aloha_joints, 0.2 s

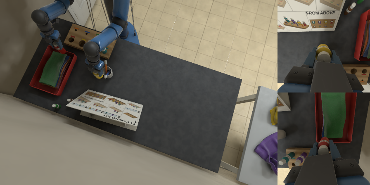R joints -9 3 127 0 -115 1, 460 -160 200, 26 3 -97, 13 -99 0, 38. L joints -8 18 109 1 -112 -3, 554 147 213, 25 -5 -97, -20 -98 0, 49. Torso joints 736. Base. Camera 768 485 1188, -17 -5 -98, -29 96 0
[-0.140, 0.311, 1.911, 0.012, -1.959, -0.055, 0.52, -0.149, 0.060, 2.209, -0.006, -2.007, 0.016, 0.41, 0.736, 0.000, 0.000, 0.000]

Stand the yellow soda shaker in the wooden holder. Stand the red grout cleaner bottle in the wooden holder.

[-0.177, 0.297, 1.926, 0.017, -1.957, -0.040, 0.41, -0.131, -0.047, 2.297, -0.004, -1.988, 0.008, 0.01, 0.736, 0.000, 0.000, 0.000]
